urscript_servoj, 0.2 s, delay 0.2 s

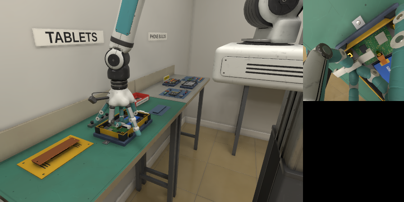R joints -18 47 114 1 19 107, 490 142 73, 0 0 -100, -1 -100 0, 12, tips 0 -15 133, 100 -33 140, 8 12 133, -8 12 133, -97 -32 142. Torso joints 866. Base. Camera 105 640 401, 43 -83 -35, -89 -46 1
servoj([-0.3147, 0.8188, 1.9966, 0.0168, 0.3245, 1.8759])
rq_move(235)
set_thumb([0.000, -0.015, 0.133])
set_index([0.100, -0.033, 0.140])
set_middle([0.008, 0.012, 0.133])
set_ring([-0.008, 0.012, 0.133])
set_little([-0.097, -0.032, 0.142])
set_torso([0.866])
set_base([0.000, 0.000, 0.0000])

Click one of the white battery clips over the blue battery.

servoj([-0.1022, 0.8303, 1.9672, 0.0009, 0.3421, 1.6780])
rq_move(255)
set_thumb([0.000, -0.010, 0.130])
set_index([0.101, -0.033, 0.139])
set_middle([0.008, 0.007, 0.131])
set_ring([-0.007, 0.008, 0.131])
set_little([-0.101, -0.033, 0.139])
